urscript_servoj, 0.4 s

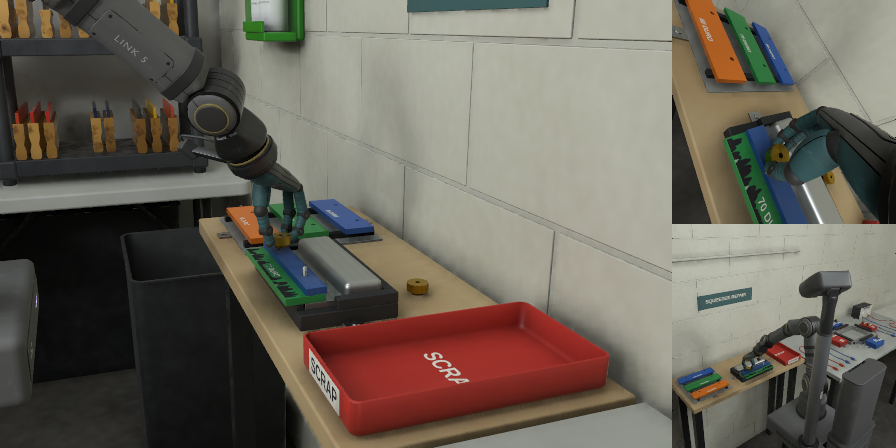R joints 26 14 27 119 31 18 -55, 494 45 65, -1 -2 -100, 90 43 -1, 19, tips 13 23 104, 20 53 105, 5 55 105. Torso joints 526. Base. Camera 245 -834 342, 34 90 -27, 94 -35 0
servoj([0.4610, 0.2458, 0.4667, 2.0732, 0.5347, 0.3167, -0.9582])
rq_move(196)
set_thumb([0.013, 0.023, 0.104])
set_index([0.020, 0.053, 0.105])
set_middle([0.005, 0.055, 0.105])
set_torso([0.526])
set_base([0.000, 0.000, 0.0000])

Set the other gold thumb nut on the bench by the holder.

servoj([0.6336, 0.5839, 0.6262, 1.6669, 0.3860, 0.9456, -1.6904])
rq_move(244)
set_thumb([0.014, 0.044, 0.097])
set_index([0.018, 0.042, 0.101])
set_middle([0.005, 0.046, 0.101])
set_base([0.000, 0.000, -0.0001])
